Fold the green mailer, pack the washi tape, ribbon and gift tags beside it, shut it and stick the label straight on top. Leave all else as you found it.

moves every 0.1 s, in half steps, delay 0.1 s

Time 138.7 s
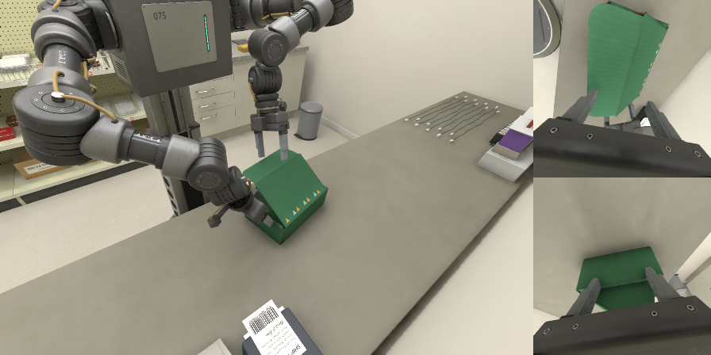C541 R503637362534587536425502567079e424550334 L512608392514590460567461436084e549516446

L500582502496500496500e496566490
L514564488496500496500e502554496
L530532472
L538504464500500500500
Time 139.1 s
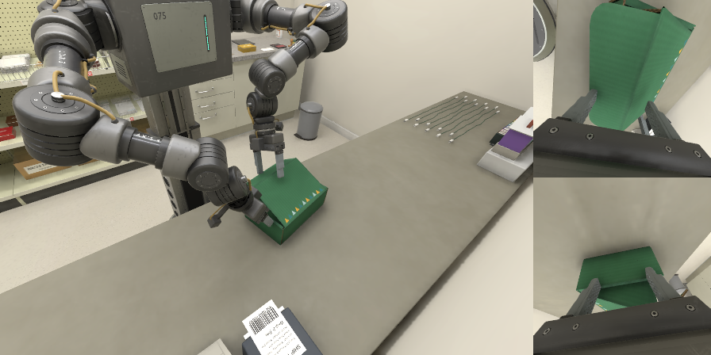C541 R503637362534587536425502567079e424550334 L512626392516589457565458437085e550531445

L545482455502500502500
L545476455504500506500
L534496466506500508500
L518524482510500510500
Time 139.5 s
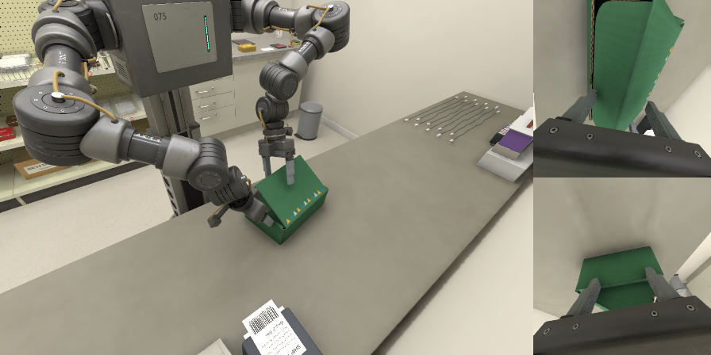C541 R503637362534587535425502567079e424550334 L519623385514590459566461436085e552529447

L508540492518500518500e500520496
L502540496524500526500e496520496
L494532504522500524500
L484524516516500516503
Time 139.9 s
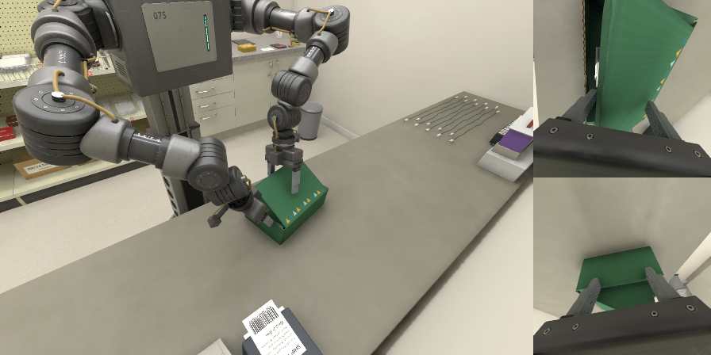C541 R503637362534587535425502567079e424550334 L521629384502595470570477432085e552533447

L462518536
L447520553502500502500
L453522545498500500500
R494520502 L472524526496500496500
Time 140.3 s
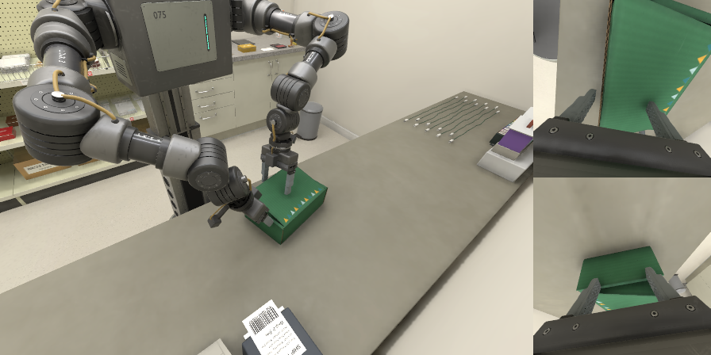C541 R503637362533587536425501566079e424550334 L514633390496597476571485431088e552536447

R492506500498502506500 L488528512e496516496
R486488498496506504491 L496528504e496514496
R474462486484508500500 L500516500
R466436474468508494476 L498506502
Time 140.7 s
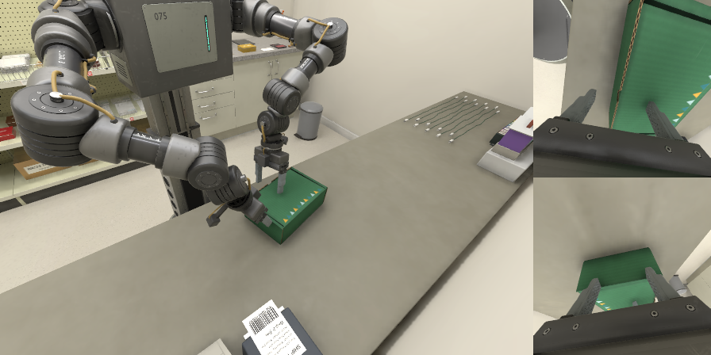C541 R502636362533588534426501568079e422549333 L511638393499596473571482432087e552539447

R456438459452508489500 L498496504
R453448443444508485479e454446483 L502482506502500502492
R463464416450508483500 L512456510502500502500
R477474392458510477493 L526440514502500502473
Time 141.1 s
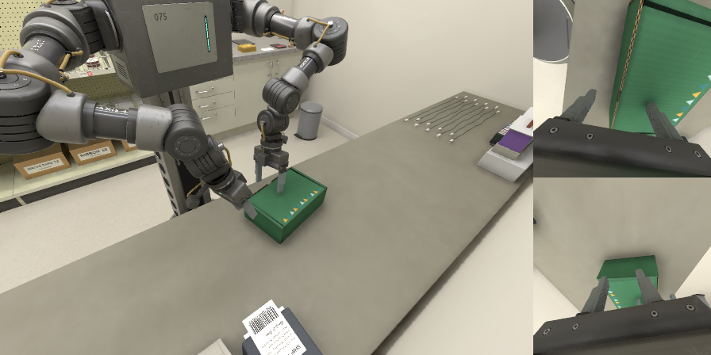C541 R494624354541591504432528568044e412539328 L511636394499596474571482432088e552538447

R490488374470512474500 L552450511506500504500
R498498364478510474494 L574470507510500506475
R506504360480510474500e436528495 L590484503512500506500e526474536
R508506364480510474495e450526499 L596488501510500504475
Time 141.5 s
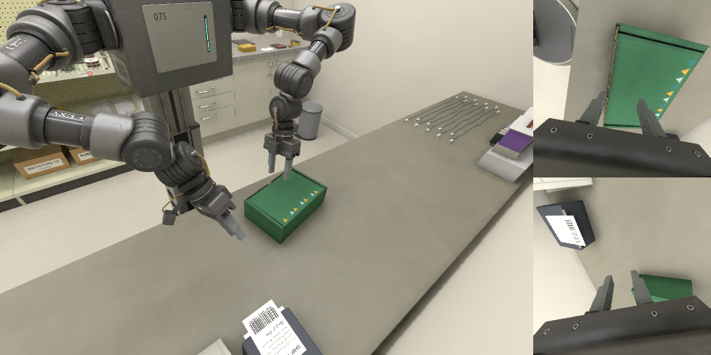C541 R491620330555581480444554563031e397540325 L520627396496597477571487431047e557530454

R514516374482508478500 L596488503510500504500
R519526390486506482500 L594486503510498504481
R523532428492504488500 L590488503510498504500
R524532464 L584490503510500504492
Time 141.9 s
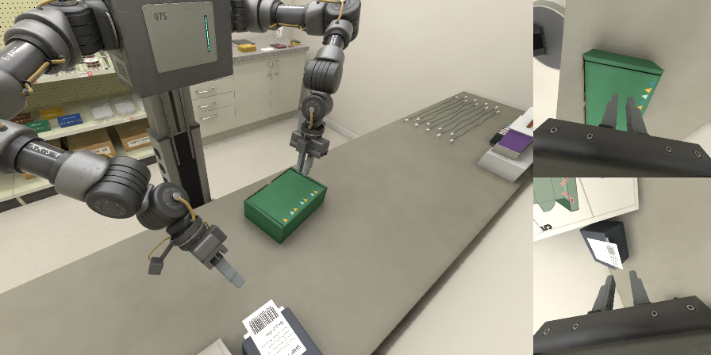C541 R494624304565569467456569558026e392547326 L540624397493599485572494431008e561526460

R518522490 L560492501508500504500
L538494502
L516498502
L504498502
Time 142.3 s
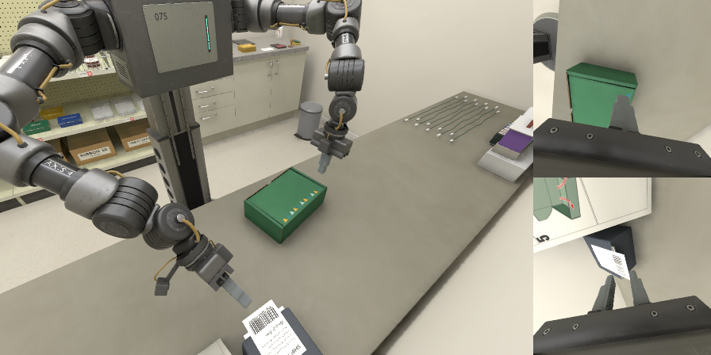C541 R497628298566567466459571558026e395551327 L554622397490599490572500431000e561525460

hold
hold
hold
hold
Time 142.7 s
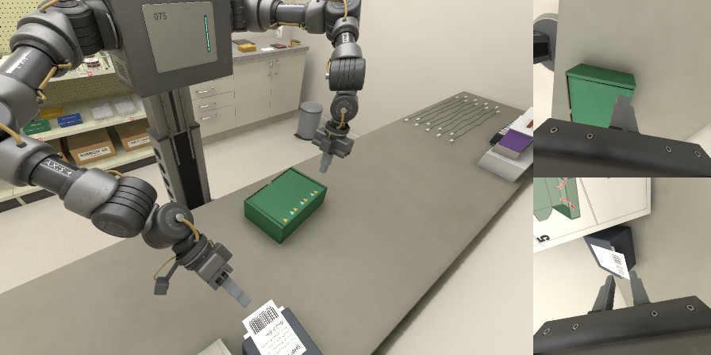C541 R497628299566567466459571558026e395551327 L554622397491599490572500431000e561525460

hold
L498498502
hold
hold
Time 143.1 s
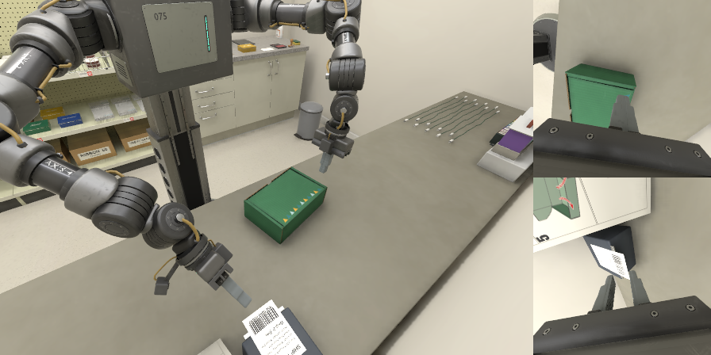C541 R497628299566567466459571558026e395551327 L554622398491599490572500431000e561525460

R500500500
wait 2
R506506496
R514516492
R526530486500498500500
R536538480
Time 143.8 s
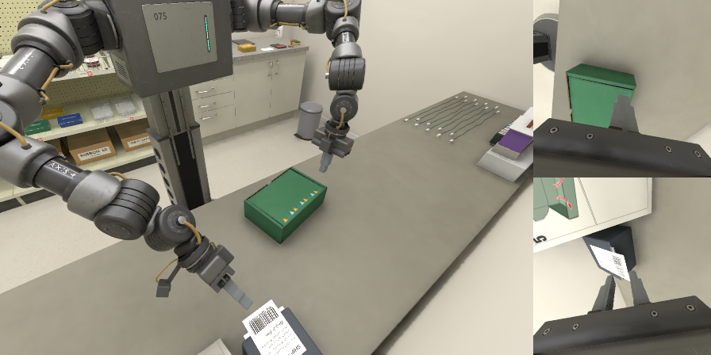C541 R498630298566567466459571558026e397552327 L554622398491599490572500431000e561525460

R536536482
R528526486
R518516490
R510508494
